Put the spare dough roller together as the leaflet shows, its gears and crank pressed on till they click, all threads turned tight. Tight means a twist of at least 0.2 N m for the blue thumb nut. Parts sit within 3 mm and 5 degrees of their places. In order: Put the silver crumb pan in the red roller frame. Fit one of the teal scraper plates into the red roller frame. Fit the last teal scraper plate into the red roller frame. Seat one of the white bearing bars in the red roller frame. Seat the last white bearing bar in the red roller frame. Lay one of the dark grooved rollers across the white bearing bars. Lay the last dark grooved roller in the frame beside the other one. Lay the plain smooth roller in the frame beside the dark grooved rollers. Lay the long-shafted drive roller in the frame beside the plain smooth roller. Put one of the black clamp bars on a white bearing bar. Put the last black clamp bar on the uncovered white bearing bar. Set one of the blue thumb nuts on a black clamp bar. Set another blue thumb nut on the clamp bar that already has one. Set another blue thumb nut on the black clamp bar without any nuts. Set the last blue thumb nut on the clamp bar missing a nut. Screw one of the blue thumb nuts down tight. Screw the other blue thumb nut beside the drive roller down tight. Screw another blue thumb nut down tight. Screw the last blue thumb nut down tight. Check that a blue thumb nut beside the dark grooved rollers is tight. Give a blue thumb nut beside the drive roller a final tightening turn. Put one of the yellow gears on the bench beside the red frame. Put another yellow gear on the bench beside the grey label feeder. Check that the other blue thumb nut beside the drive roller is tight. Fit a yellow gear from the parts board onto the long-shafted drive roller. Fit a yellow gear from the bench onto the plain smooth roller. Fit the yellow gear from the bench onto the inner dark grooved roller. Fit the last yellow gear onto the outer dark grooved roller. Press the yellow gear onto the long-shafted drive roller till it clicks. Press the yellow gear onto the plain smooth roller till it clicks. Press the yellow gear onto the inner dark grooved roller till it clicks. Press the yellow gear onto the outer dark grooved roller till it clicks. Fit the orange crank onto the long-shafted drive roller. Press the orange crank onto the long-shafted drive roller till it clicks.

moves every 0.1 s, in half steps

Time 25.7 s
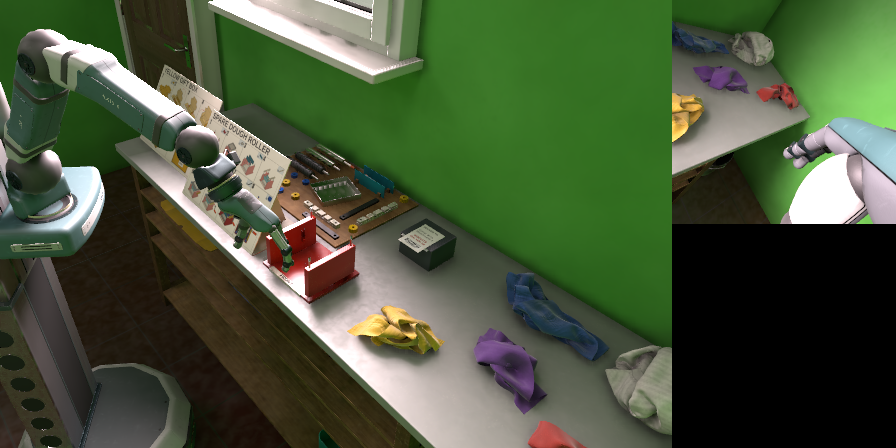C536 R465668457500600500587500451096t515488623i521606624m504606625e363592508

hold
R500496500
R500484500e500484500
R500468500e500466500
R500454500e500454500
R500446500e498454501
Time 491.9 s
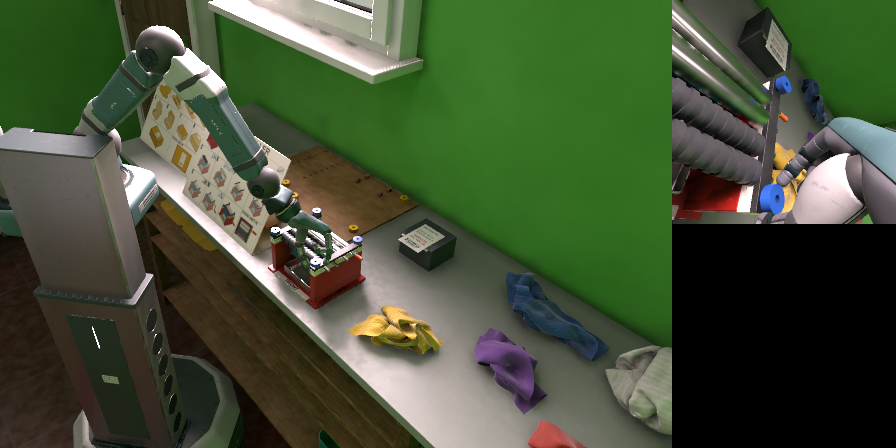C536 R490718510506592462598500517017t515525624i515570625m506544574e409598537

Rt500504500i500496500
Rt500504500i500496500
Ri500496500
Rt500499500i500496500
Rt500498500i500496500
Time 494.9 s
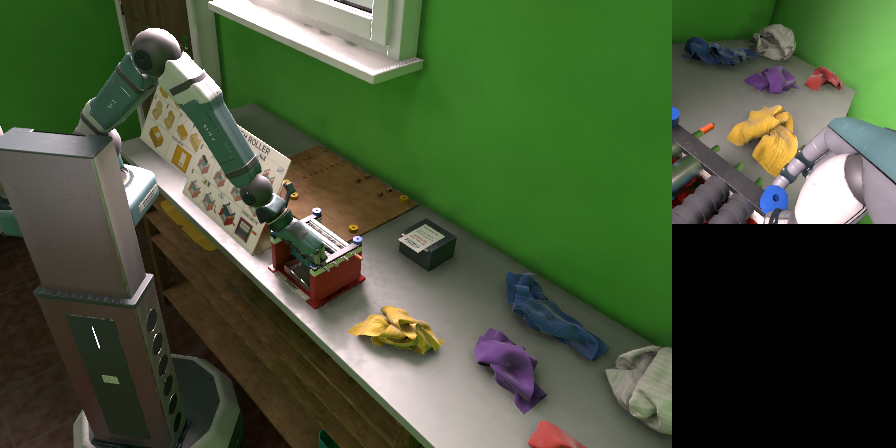C536 R490718510521595522574500432009t509530623i516562625m507545563e407598533

Rt500497500i499503500
R497502497t500495500i499504500
Rt504490501i499509500m500499505
Rt505493501i499509499m500499506
Rt505496501i500505500m500500506
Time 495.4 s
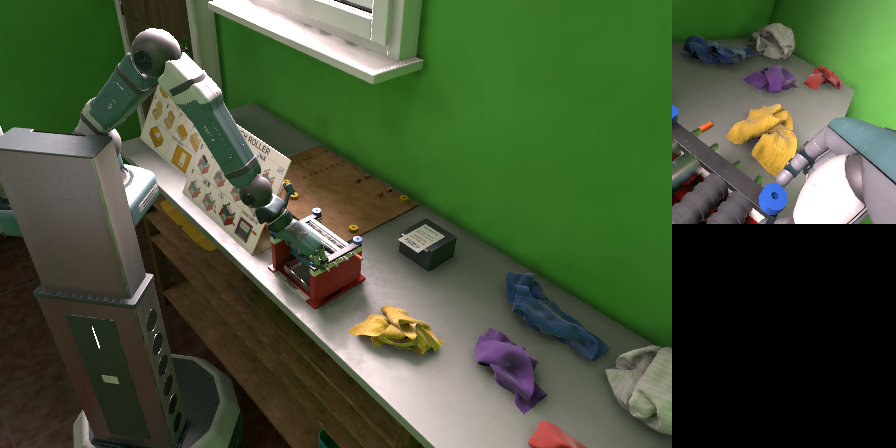C536 R490719509520595522573500432022t512521624i515572625m507544567e407598533

Rm500500506
Rm500500505
Rt501500500m500499504
hold
hold
R500476500498498499500m500500501
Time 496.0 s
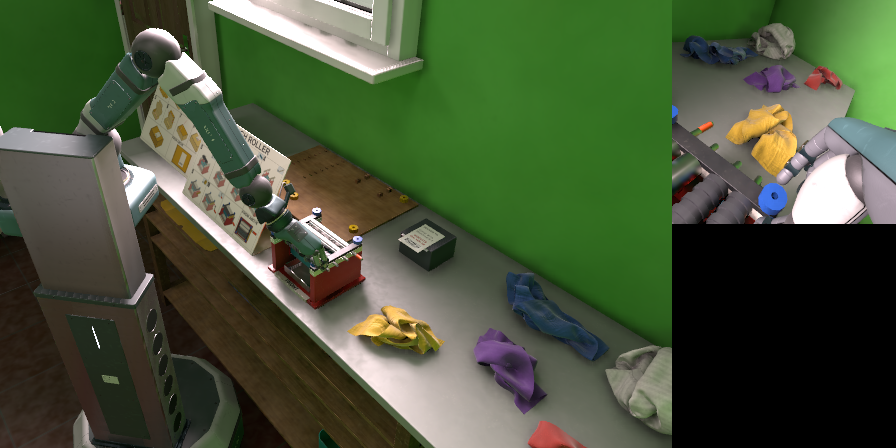C536 R490719509520595522573500432022t515521624i515573626m507543573e407598533

R505452504496492500500
R523444518483472506500
R546454535469450509500
R567470549460436510500
R572486558455432510500
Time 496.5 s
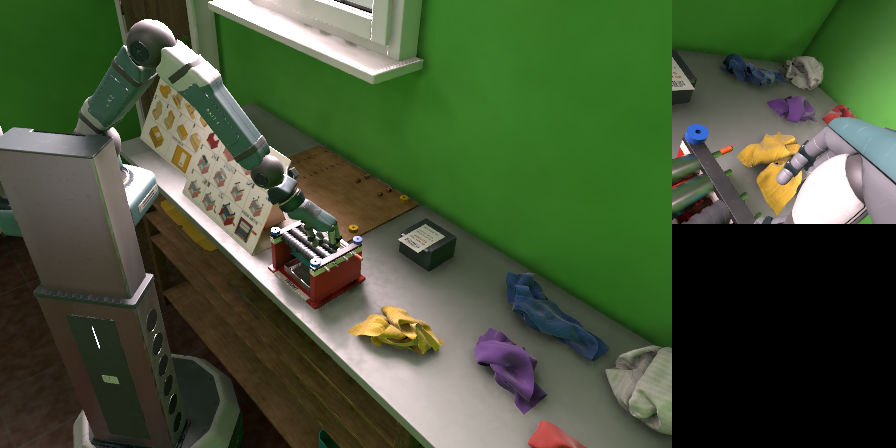C536 R498708515511599507591493458022t515521624i515573626m507543574e405595538

R571496566455430510500
R569500570454430508500
R565508570455432506500
R556516567457438505500
R538528551467450502500
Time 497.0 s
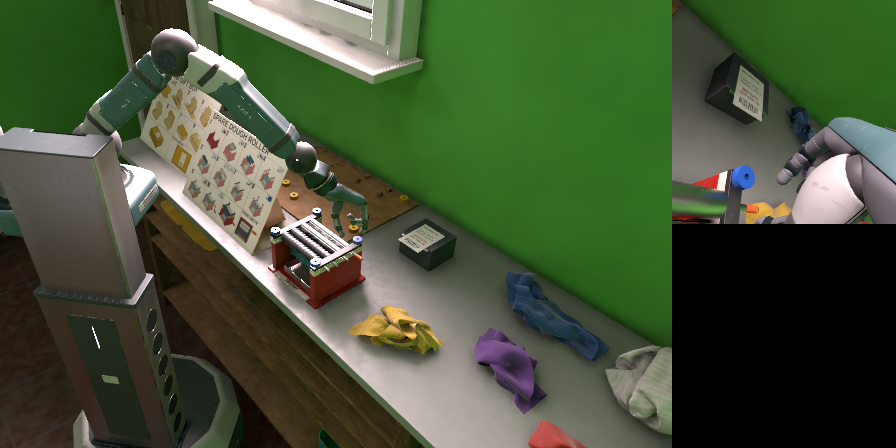C536 R514709530509596473598496520022t515521624i515573626m507543574e415602544

R522534532476466501500
R509524516487482499500
hold
hold
hold
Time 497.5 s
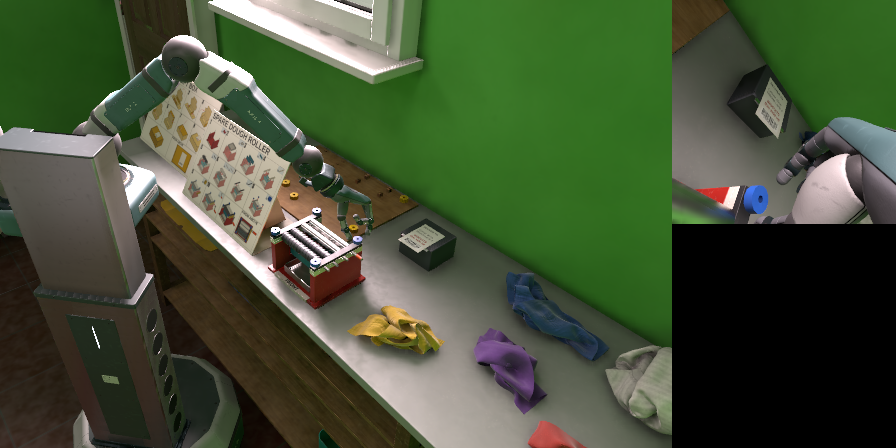C536 R517713533514592464593500536022t515521624i515573626m507543574e418606546

R502510501
R502520501
R500524500502502501500
R500520500
R500512500
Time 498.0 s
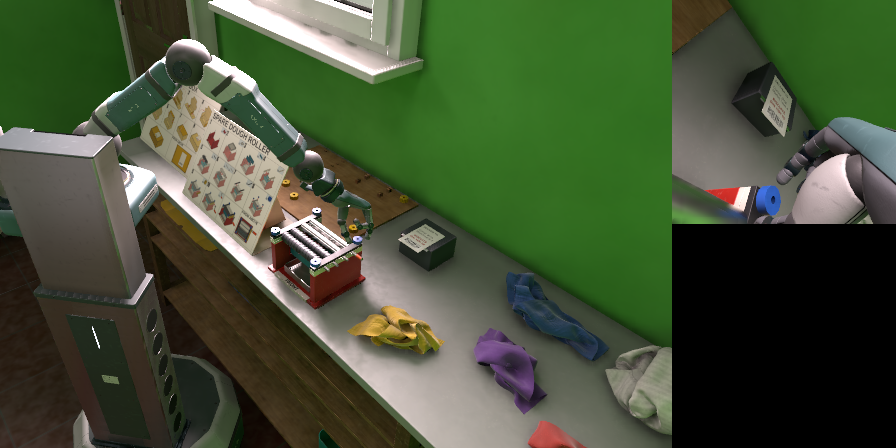C536 R518718533513592464594500535022t515521624i515573626m507543574e420608546

hold
hold
hold
Rt501504500i500495500
hold
Rt501504500i500495500
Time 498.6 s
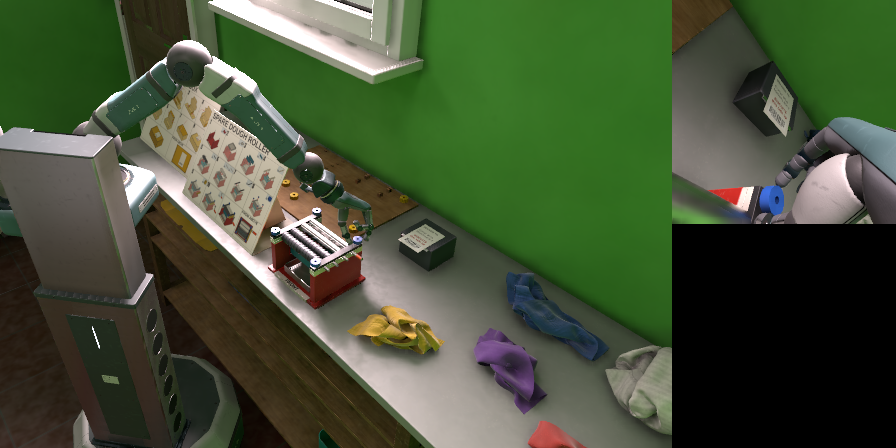C536 R518718534513592464594500535017t515524624i515569626m507543574e421608546

Rt500504500i500494500
Ri500495500
Rt500503500i500494500
Rt500504500i500494500
Rt500499500i500496500
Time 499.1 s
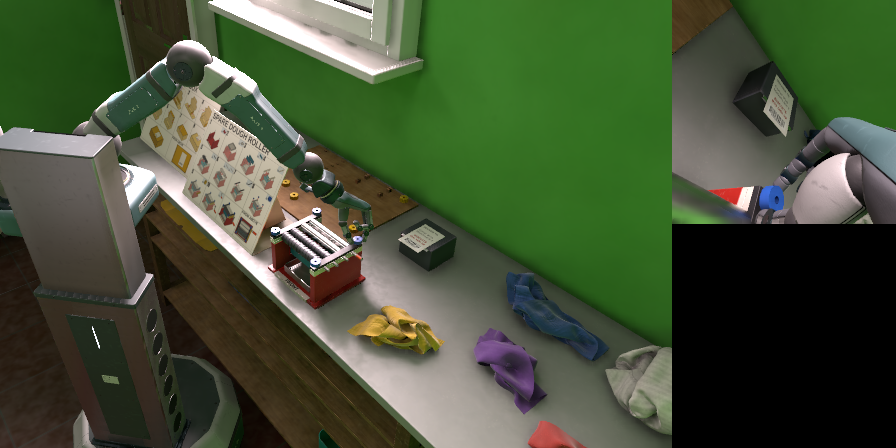C536 R518718534514592464594500535011t515527625i515562626m507543574e421608546

Rt501511497i502488496m500500499
Rt502524492i504477490m500500497
Rt503533487i506469484
Rm500500497
R499498497509510504500t503533487i506469485m500500497
R500498494527532508500m500500497
R502498490538548508500t504533486m500500497
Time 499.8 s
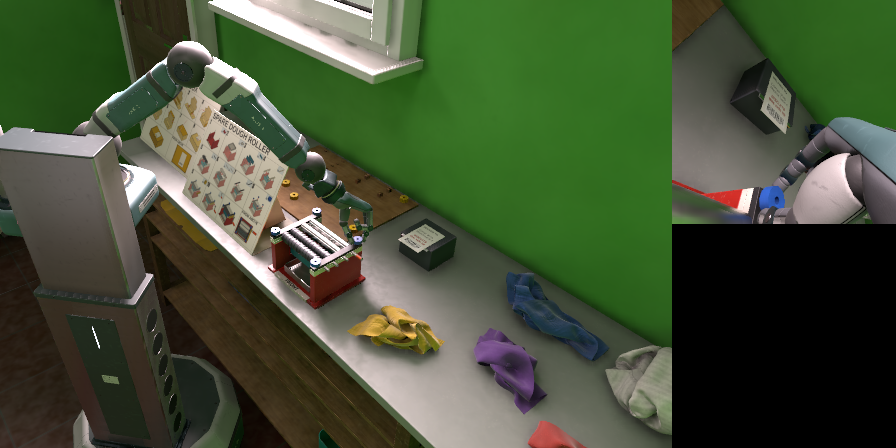C536 R518718534508595471597500526008t514529624i516560625m507543569e421609546

R500498489540554507500
R498498489540554503500i506469484m500500497
R498500489539554500500
R495500490536550497500t508532487m500500497
R495502492528542494500
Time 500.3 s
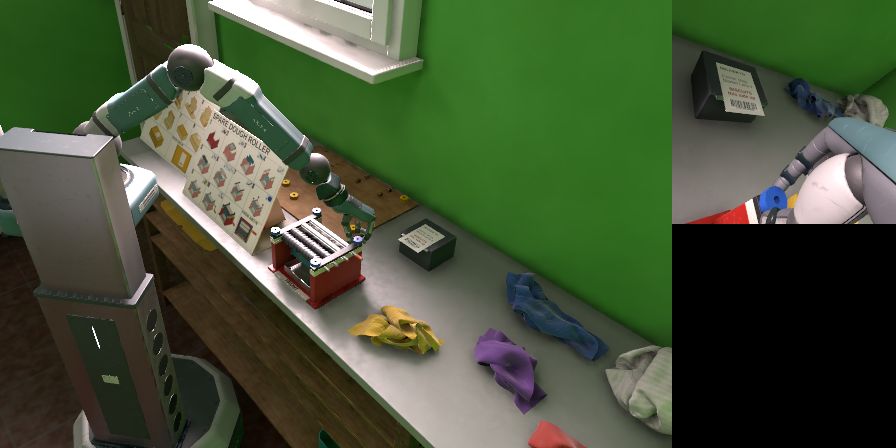C536 R518718533501600504598500480008t512529624i516561625m507544565e421609543

R495502492524536492500
R492502493522532493500m500501498
R492502493523532492500
R492504493523532490500
R491502495519526490500
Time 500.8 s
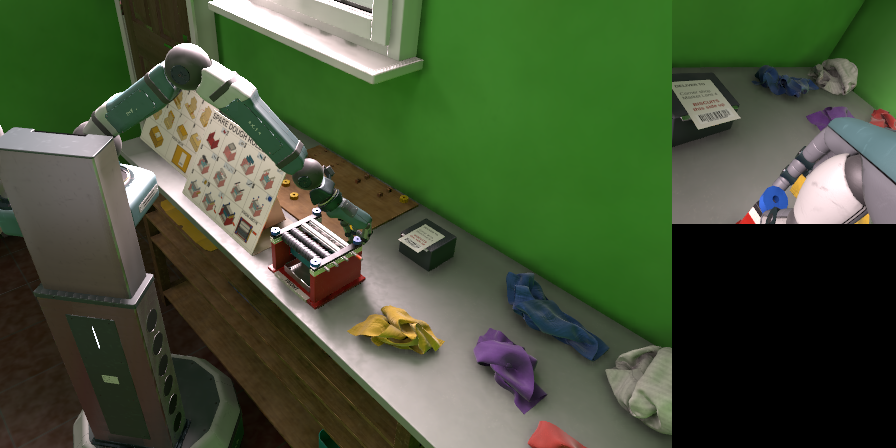C536 R518718533512597523588500452008t512529624i516561625m507545563e420608542

Rt510532486
hold
hold
Rt506517495i503483494
Rt500499500i500499500
Rt500498500i500502500
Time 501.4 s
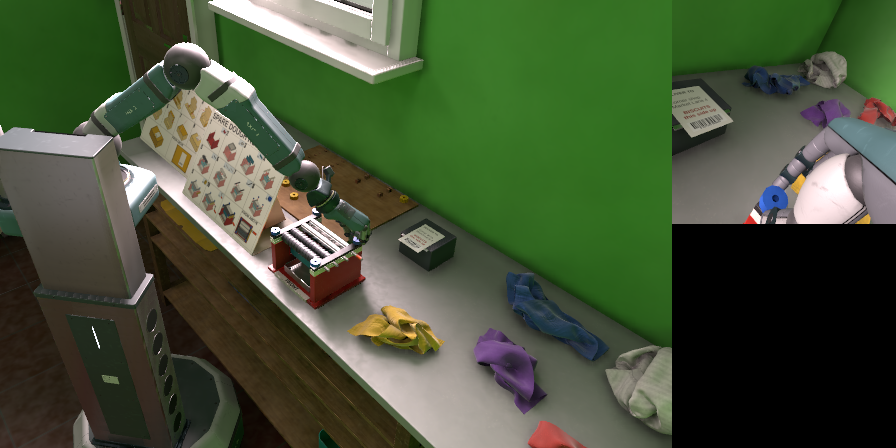C536 R517718532516595526585500447009t512529624i516562626m507545563e420608542

Rt499496500i499503500
Rt501490500i499510499m500500502
Rt502492500i499510499m500499506
Rt503496500
Ri500502500m499500506
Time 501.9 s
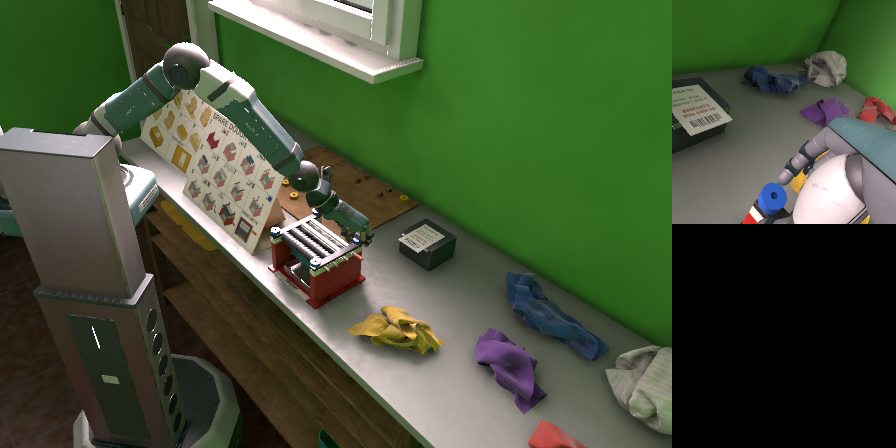C536 R517718532516595526585500447023t513520624i515573625m507544567e420608542

Rm499500506
R500500500i500498500
Rt501500501m500500502
Ri500499500m500500502
hold
R500490500497496501500
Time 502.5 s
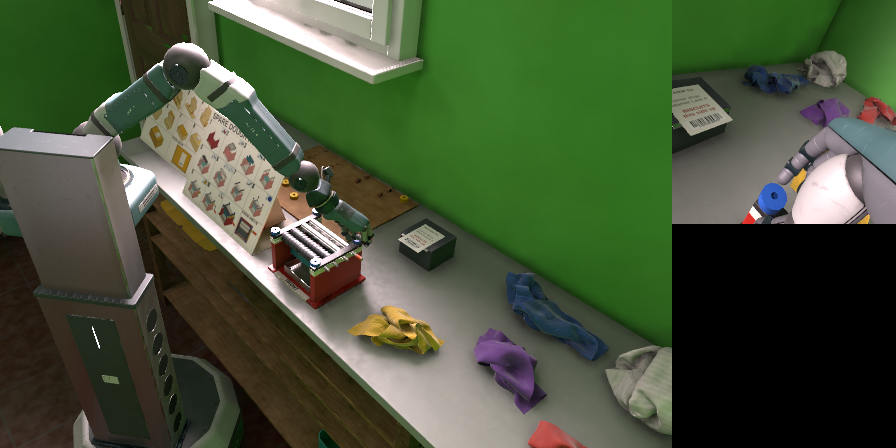C536 R517718532516595526585500447023t515521625i515573625m506543574e420608542

R500472500493490502500
R503466503480474503500
R503478508464454503500
R503494510451440505500
R503500510447434505500
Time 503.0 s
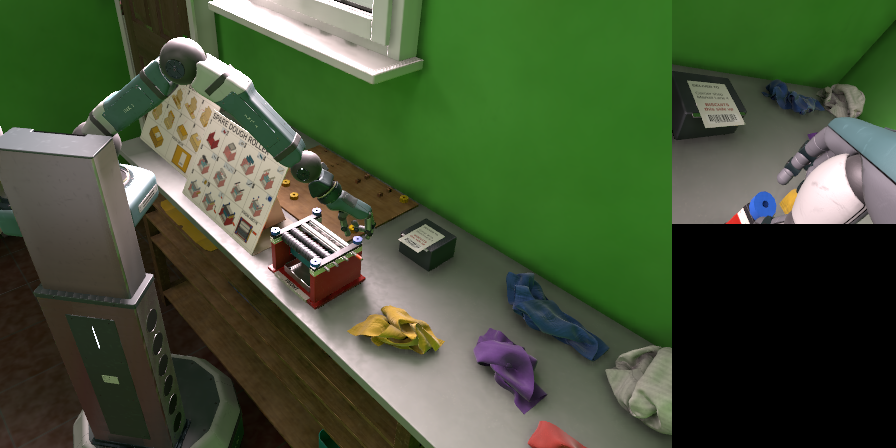C536 R517714532508599506597493475022t515521625i515573625m506543574e418606543

R503498510444432506500
R500498511447434505500
R500500511454442503500
R499502508463456503500
R499502504476472501500
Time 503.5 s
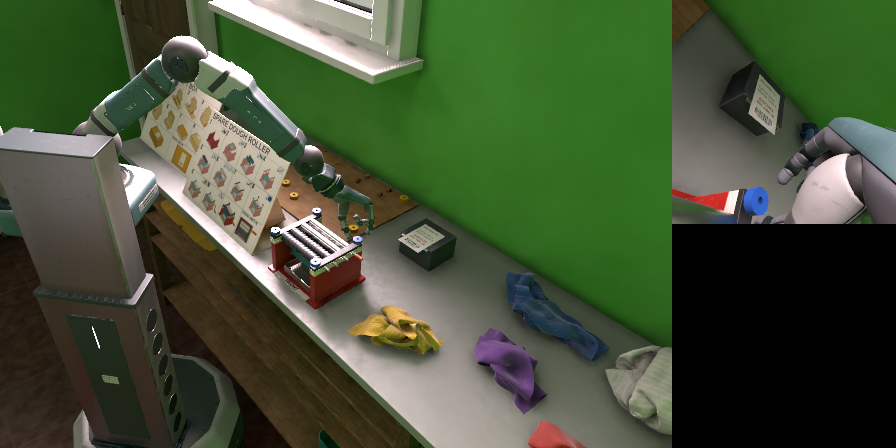C536 R517713533512594468595498530022t515521625i515573625m506543574e418606546

R499500502489486502500
hold
hold
hold
R500510500501502498500
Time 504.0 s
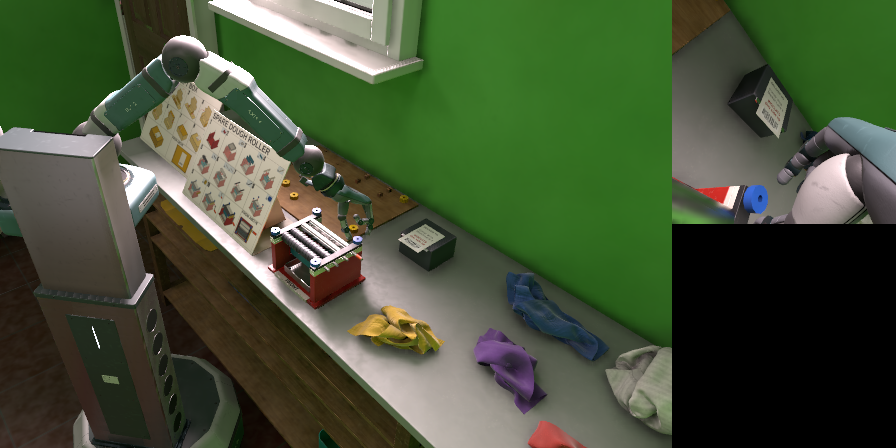C536 R518713533513592464593501536022t515521625i515573625m506543574e418606546

R500520500
R500526500
R500522500
R500512500
R500504500
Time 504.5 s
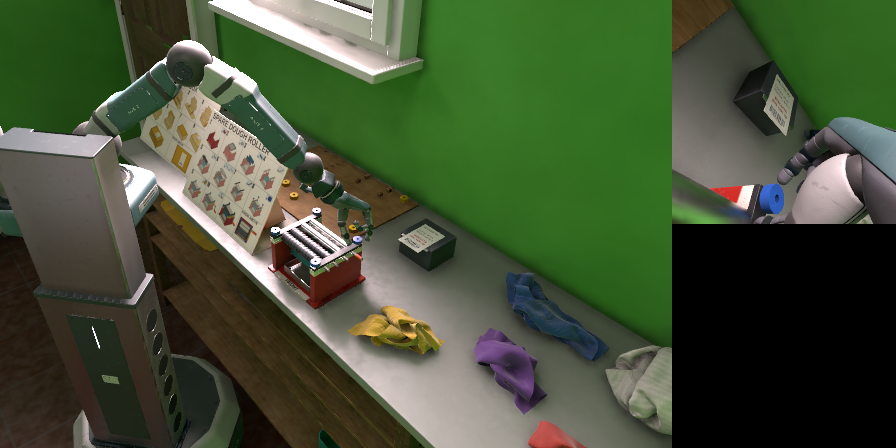C536 R518718533514592464594500535022t515521625i515573625m506543574e421608546

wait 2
Rt500506500i500495500
hold
Rt500506500i500495500
Rt500505500i500495500
Rt500505500i500495500
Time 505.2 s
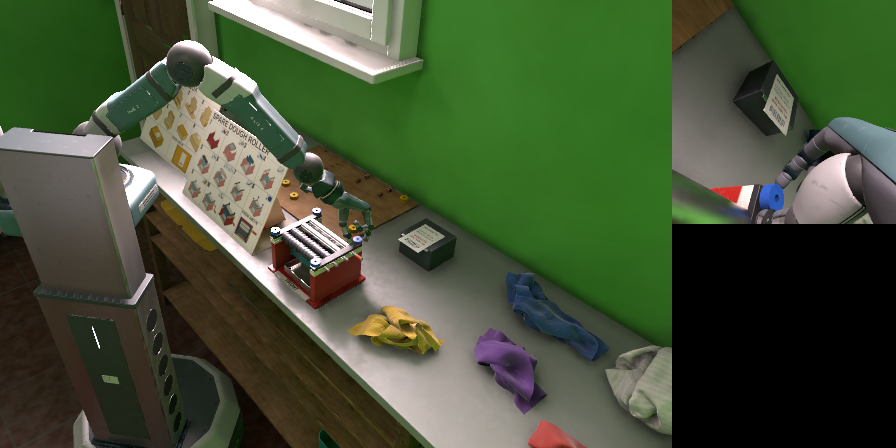C536 R518718533514592464594500535013t515527625i515568625m506543574e421608546

Rt500500499i500495500
Ri500495500
Rt500503499i500499499
Rt502516496i502488496m500500498
Rt503528491i504477491m500500497
Rt504535486i505470486
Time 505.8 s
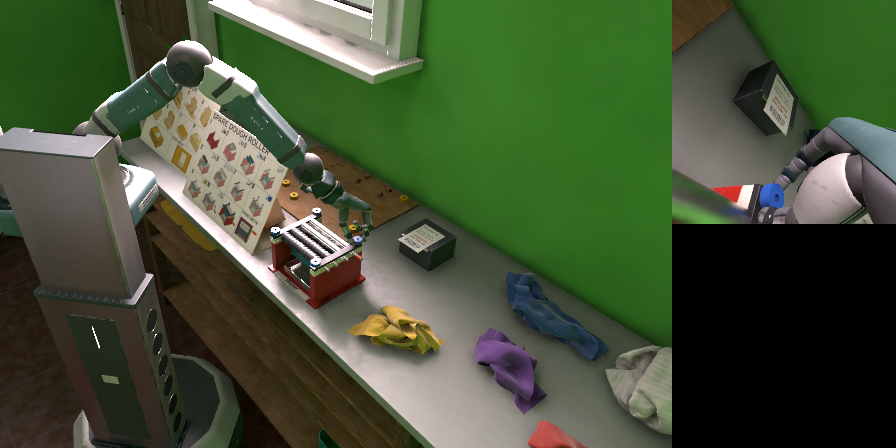C536 R518718533514592464594500535008t515530624i516562625m506543572e421608546

Rt504533486i505470486m500500497
R501500498508510501500m500500497
R503500497521524506500m500500497
R504498495529534509500m500500497
R502498494531538508500
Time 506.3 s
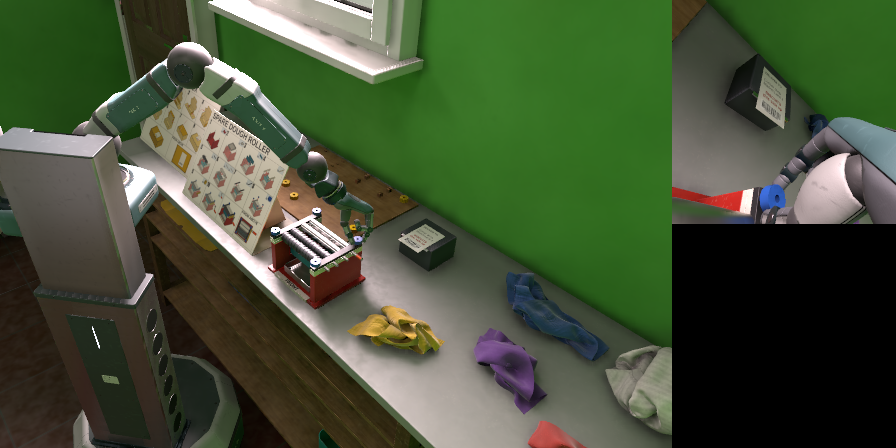C536 R518718533506596474598500521008t512530624i517562625m506544568e421609545

R501500492531540503500t508533486m500500497
R501500492530540501500
R500500496525534501500t510532486m500500497
R500500500520528499500
R498500499518524498500
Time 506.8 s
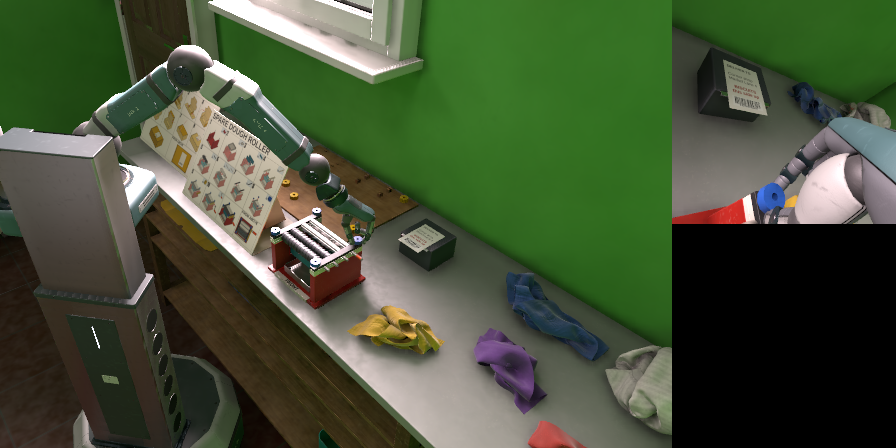C536 R518718532500600497599500490006t510532623i517561625m506544565e421610543

R498500499516524498500t513532486m500501498
R498500499516522498500
R498500499516522498500
R498502499512518496500
Rt516531487
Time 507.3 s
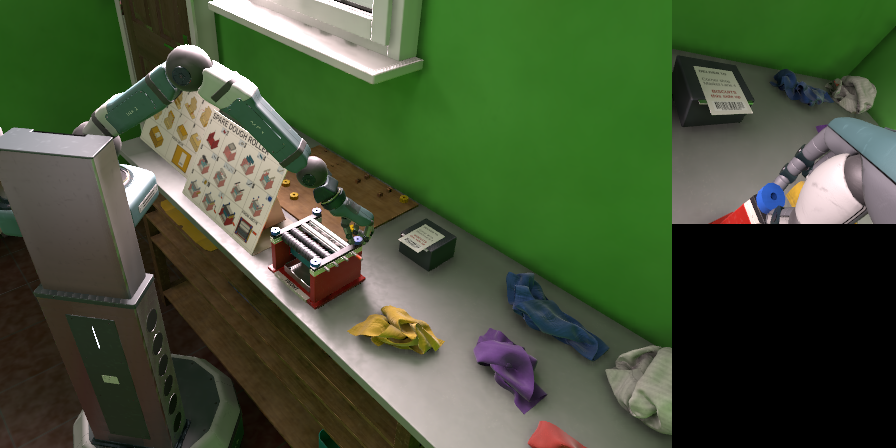C536 R517718532504599511595500470005t508533623i517561625m506545563e421609543

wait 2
R500500504t509516495i501485494
Rt499500500i500499500
Rt500498500i500502500
Rt501496500i501504500
Rt504489500i500510500m500499503
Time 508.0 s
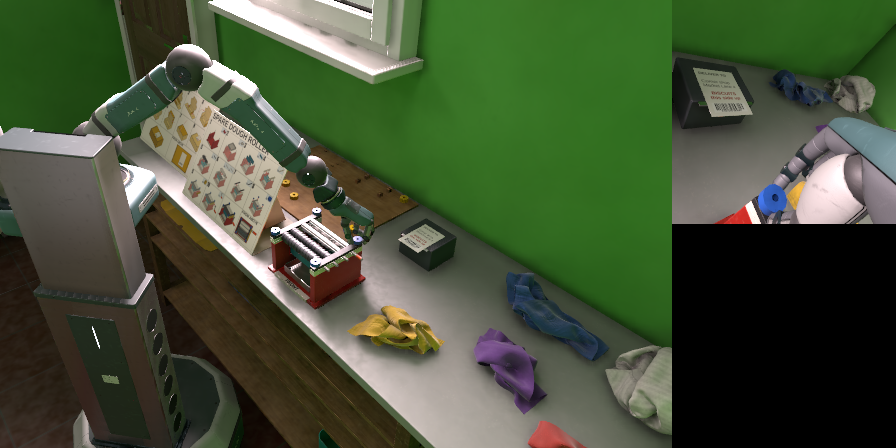C536 R518718532504599511595500470008t506531623i517563625m506545563e421609543

Rt508488501i499511500m500499506
Rt508491501i499506500m500500507
Rt505498501i499501500m500500506
Rm500500506
hold
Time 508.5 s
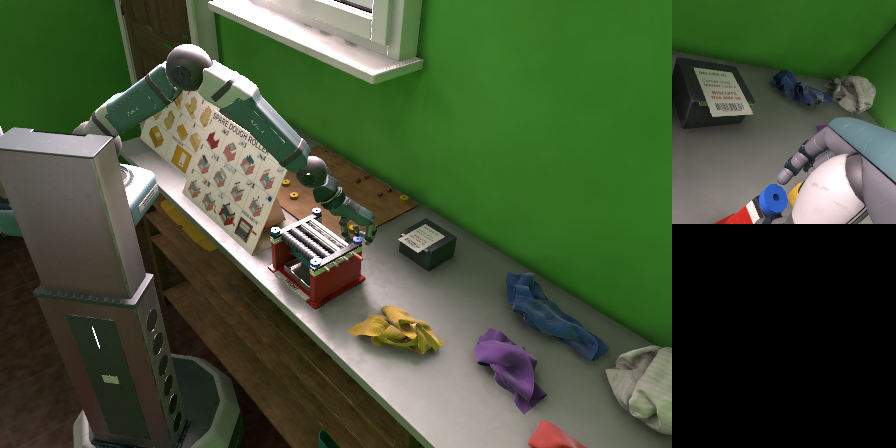C536 R517718533504599511595500470023t515520624i516572625m506544571e421609543

hold
R501482513507506505500t500499500i499502500
R505466532514512508500
R509472570528526515500
R510490602539540526500
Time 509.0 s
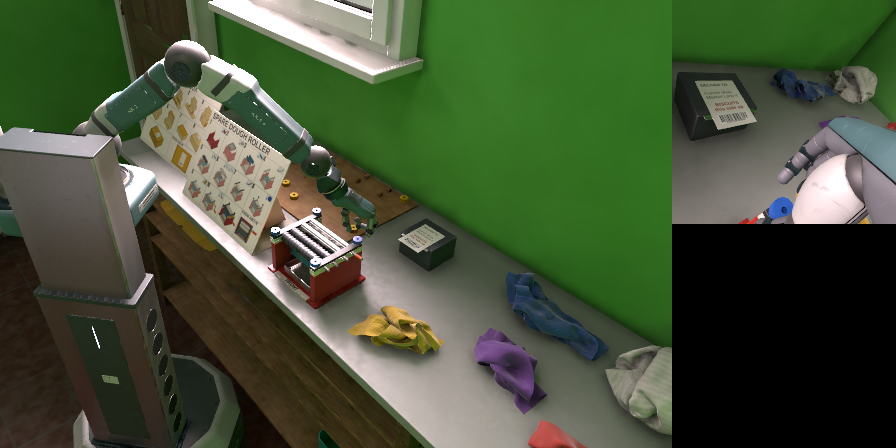C536 R518714540500598521592508461024t514520624i515574625m506544574e420608545

R508502623541550533500
R503502630536554533500
R495502633531556536500
R489502633525556535500
R481506632518554537500
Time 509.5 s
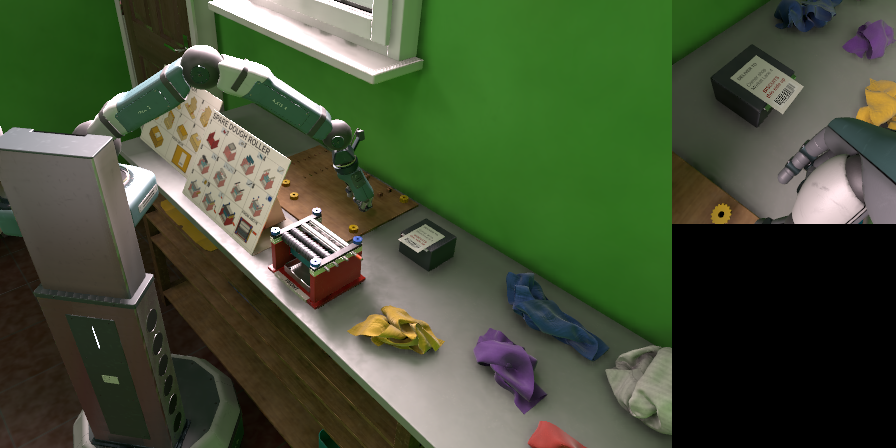C536 R518714570490586550562545436024t514520624i515574625m506544574e426615558

R471506630510554536500
R459508628504552534500
R451510627498548532500
R442516621493546529500
R435518617489544528500
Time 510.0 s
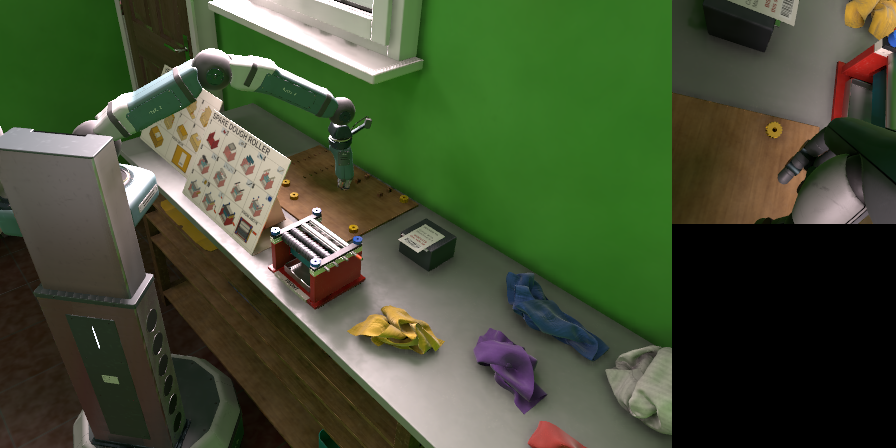C536 R507716606491580559507560420024t514520624i515574625m506544574e427622575

R427518611484540526500
R420520606481538522500
R415520602477538521500
R412522599471538519500
R409524598468536516500
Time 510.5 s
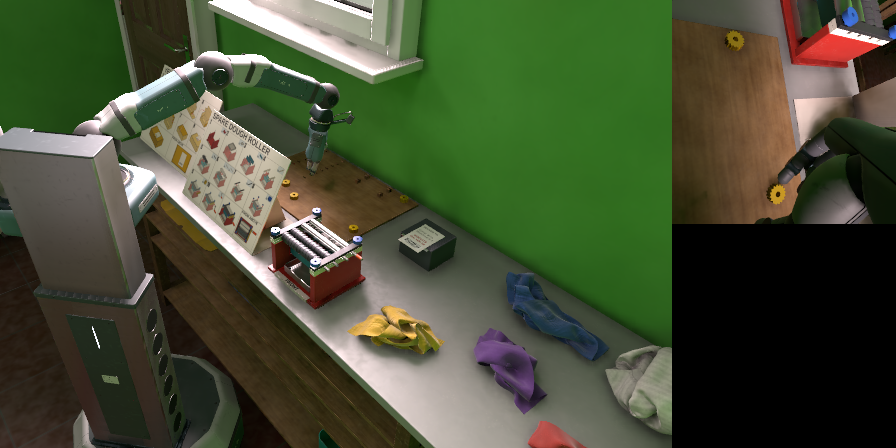C536 R486722634494589546467541415024t514520624i515574625m506544574e423631594

R409530591465534512500
R414546578465530508500
R424564563468526505500
R451572539478516502500
R478564517489508500500
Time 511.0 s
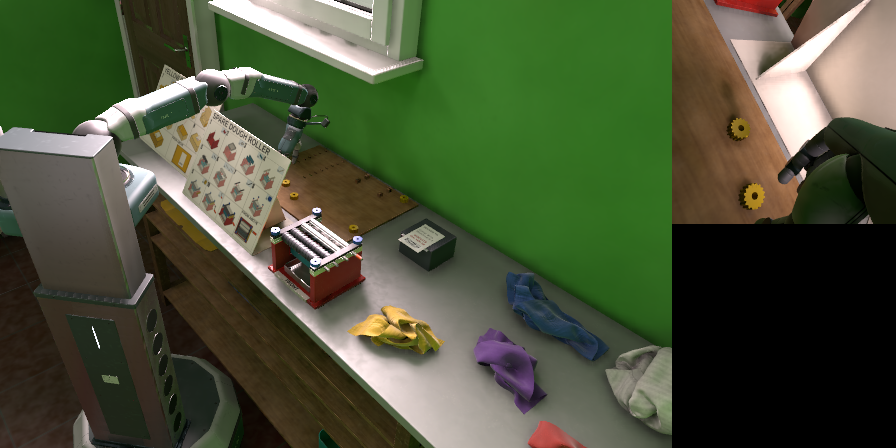C536 R466733652496598522445516418024t514520624i515574625m506544574e417651610

R497538501
R503514497
hold
hold
R494514493
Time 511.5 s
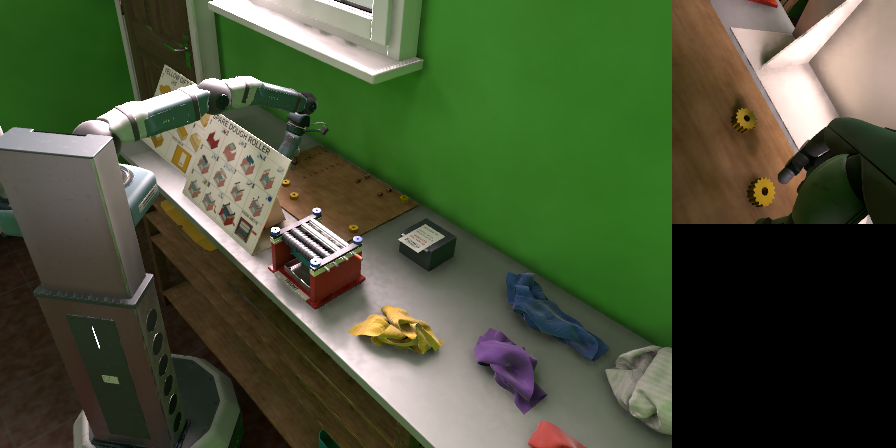C536 R465740653497598519443514419024t514520624i515574625m506544574e418655611

R488530487
R488538487
R493536491
R497524497
hold
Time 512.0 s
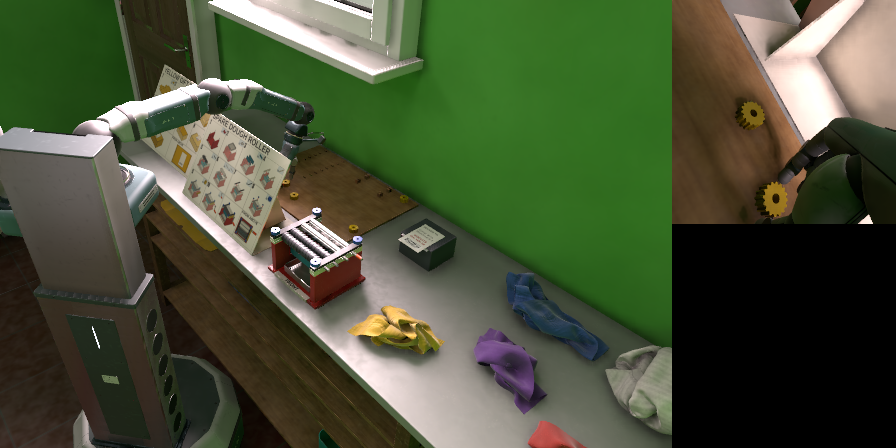C536 R463748650497598519443514419024t514520624i515574625m506544574e418655611

R500504500
hold
Rt501505500i501497501
Ri500497501
Rt500505500i500496500
Rt500504500i500494500
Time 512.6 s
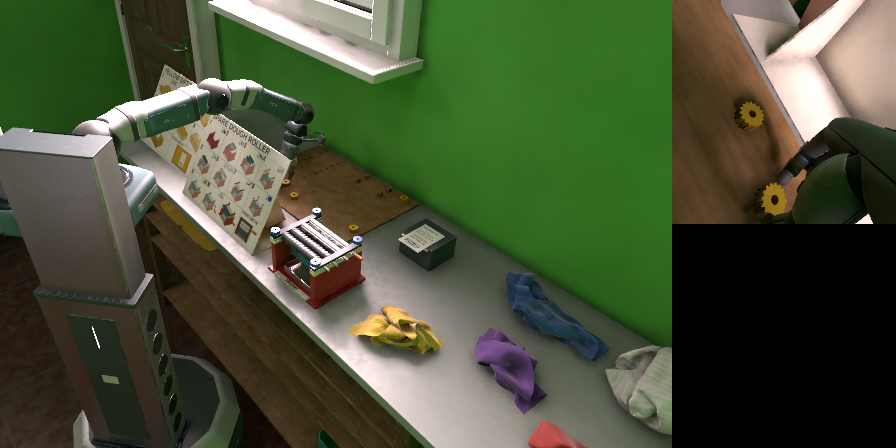C536 R463748650497598519443514419019t515524624i515572626m506544574e418655611

Rt500504500i500494500
Rt500504500
Rt500504500i501493500
Rt500504500i501493500
Rt500502500i501495499
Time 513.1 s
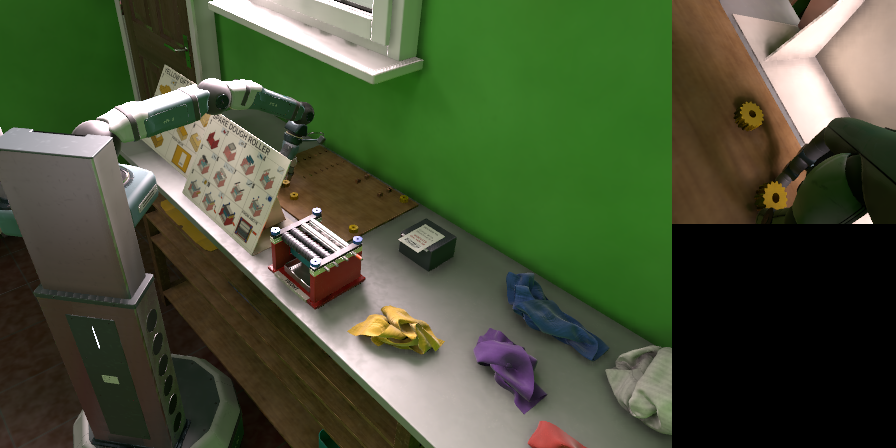C536 R463748650496598519443514419013t515528625i515568626m506544574e418655611

Rt500506498i501492497m500500497
R502500501
R502478501t501509498i501491498m500500497
R505452498502498501500m500500497
R520438476513490501500t501508499i501492499m500500497
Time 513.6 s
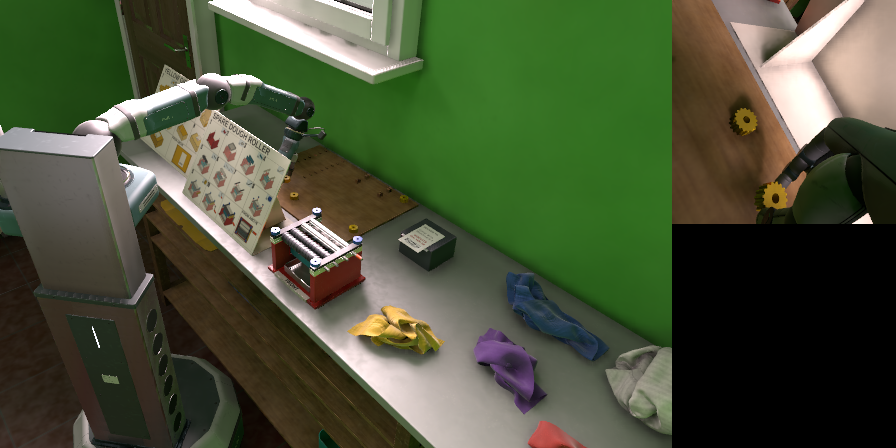C536 R463742650496598520445515418012t515529624i515566626m506544570e418652610

R541440449523480502500
R562456423533468502500m500500497
R573476406539458498500m500500497
R575488396539454494500
R570490392536452490500m500501498
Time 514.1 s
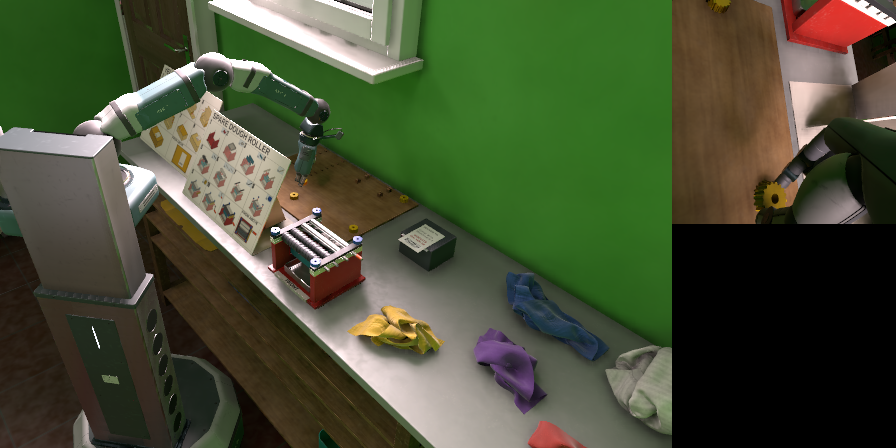C536 R478734631487589544469539413012t515528625i515566626m507544566e423631594

R565492392531450486500t500508498
R561492393528448483500
R557492391523446479500
R557492391519444478500
R562494395514442475500
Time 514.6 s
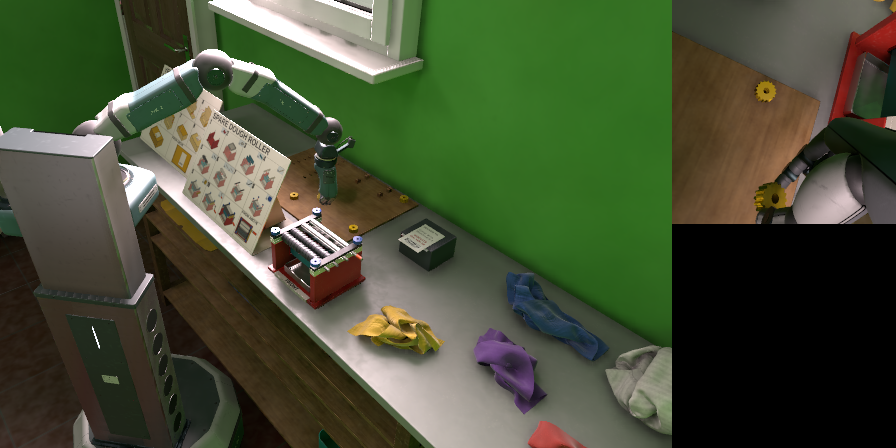C536 R496731600475579555522560423012t515529625i515566626m507545565e427622575

R569498400508438473500
R577504406505436472500
R583508408498434471500
R586510411494434472500
R586510416490434470500
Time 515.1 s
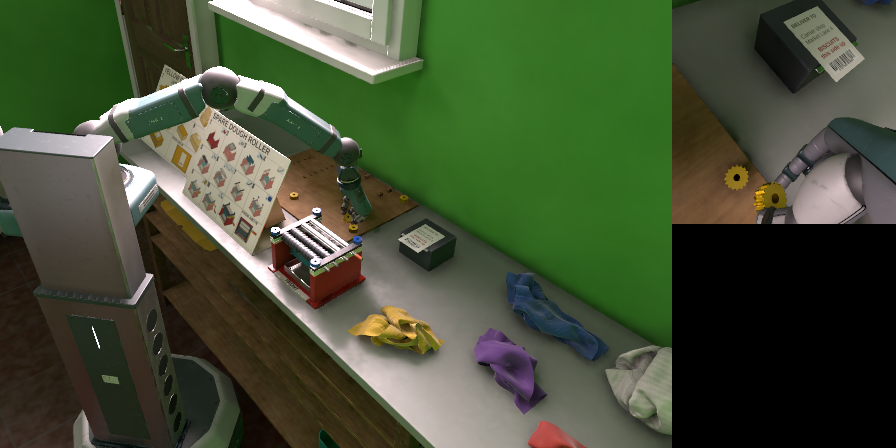C536 R516733575467586538573549452012t515529625i515566626m507545565e433628561

R585512415486434471500
R582512412481436471500
R577514407477438472500
R570516407474440473500
R561524408471444476500
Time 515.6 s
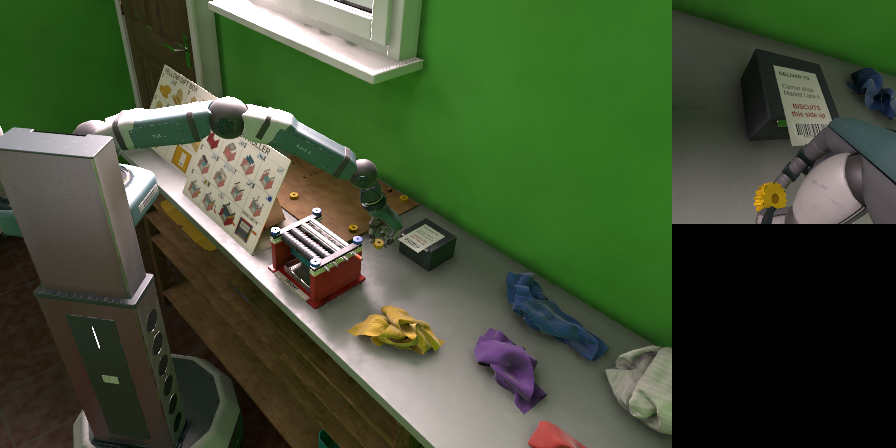C536 R536736550477597503597523494012t515529625i515566626m507545565e438643551

R555532414470450478500
R539542438476464484500
R521546463487480490500
R508532486493492495500
hold
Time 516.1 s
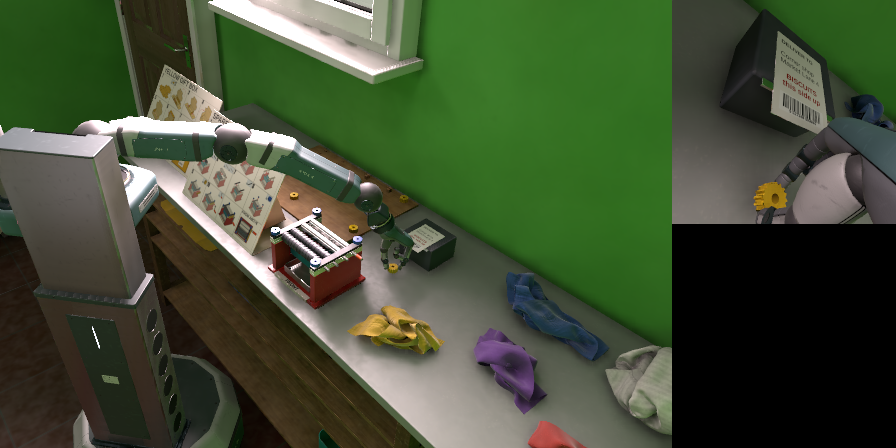C536 R543745538488598485598514513012t515529625i515566626m507545565e440657546

hold
hold
R499512497503508503500
R500522496507514505500
R499524497507512505500
R498518499
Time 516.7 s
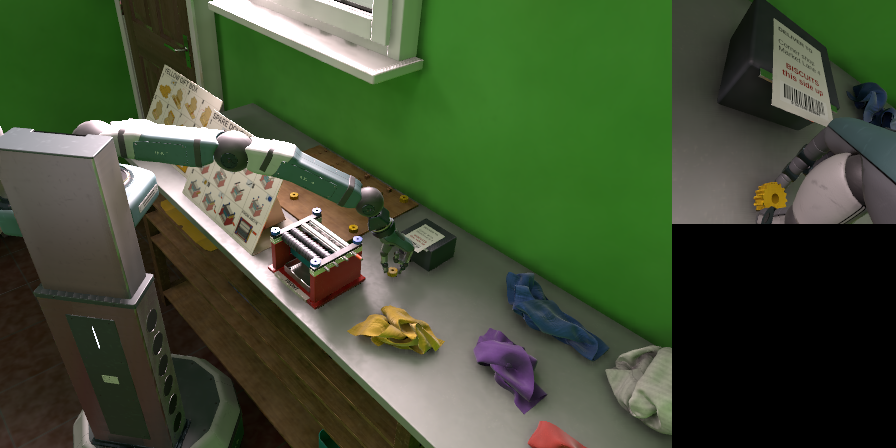C536 R543748538485598489598516507012t515529625i515566626m507545565e440663545

R498512499
R500504500
hold
hold
Rt501504499i501496499
Rt500501500i500501500
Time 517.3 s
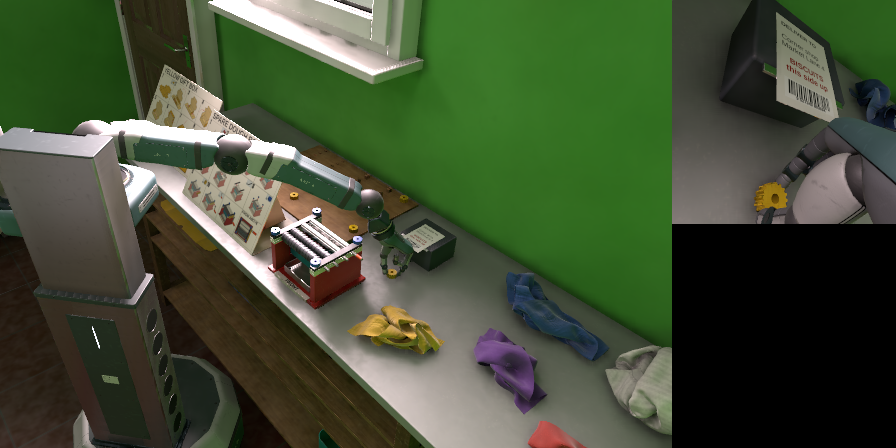C536 R543750538484598489598516507013t515528625i515566626m507545565e440664545

Rt500498500i500502500
Rt500496500i500505500
Rt500492500i500508500m500500502
Ri500508500m500499505
Rt500496500i500508500m500500506
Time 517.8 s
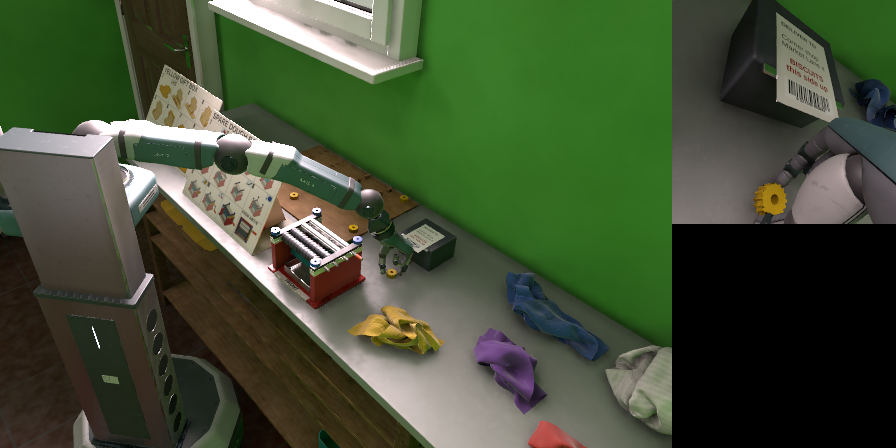C536 R543750538485598489598516507022t515521625i515571625m507544567e440664545

Rt500500499m500500506
Rm500500505
hold
hold
hold
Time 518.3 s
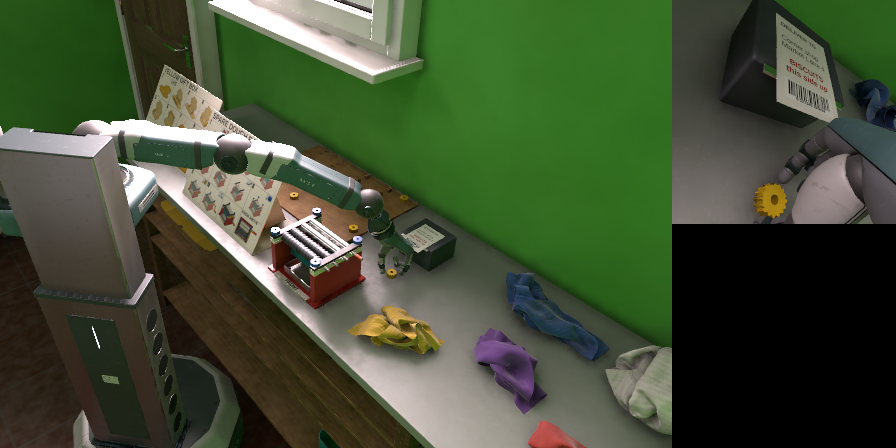C536 R543750538485598489598516507023t515521624i515574625m507544574e440664545

R500478500t500498500i500504500
R495456507504504501500
R479454537512520507500i499500500
R458474570524536516500i500497500
R444490590527550523500
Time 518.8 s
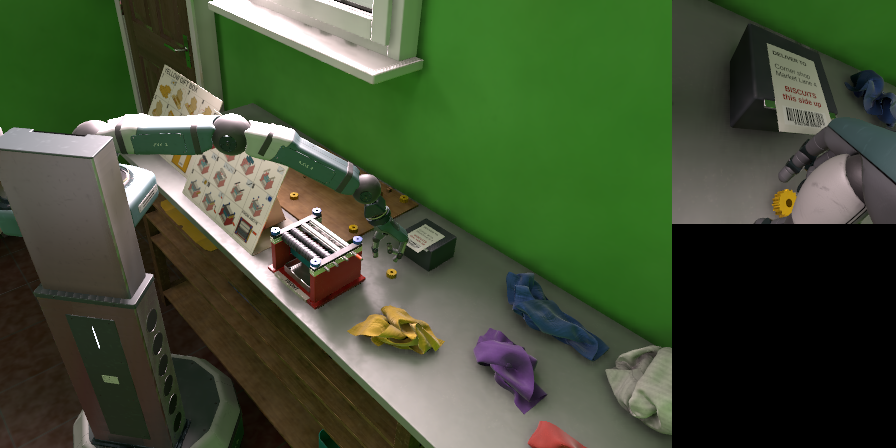C536 R537742548477597504597523492026t515519624i515576625m507544574e439652548

R436496598528556526500
R428498597526560527500
R423498594521562528500
R418498590516562530500
R416500590512564530500
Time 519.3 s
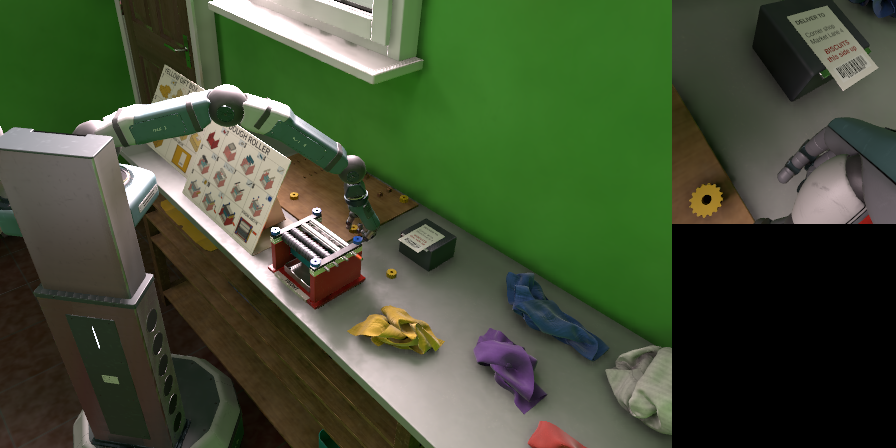C536 R519742571467587535576547455025t515519624i515575625m507544574e437638558

R412500588507566531500
R410498587503568531500
R413496591496574533500
R418498595489578534500
R425500600481578533500
